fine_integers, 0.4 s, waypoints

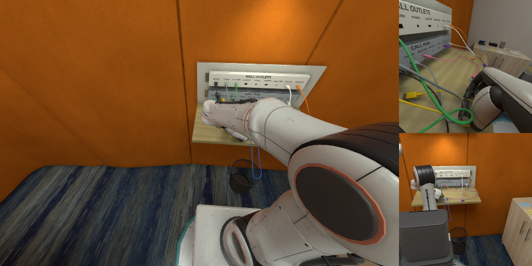R 534 -10 876, 42 -5 -91, -6 -100 3, 0, tips 26 57 153, 27 77 155, 9 64 89, -14 61 79, -31 60 72. Base. Camera 19 162 1419, 67 4 -74, 7 -100 0
53388,-955,87625,30265,-814,6671,0,2608,5680,15272,2679,7660,15516,902,6416,8898,-1410,6096,7943,-3113,5971,7227,0,0,0

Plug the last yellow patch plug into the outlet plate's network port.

52734,-1055,87671,30200,-793,6517,0,2571,6231,15105,2780,7061,15249,903,6422,8894,-1432,6069,7961,-3057,5966,7224,14,7,0
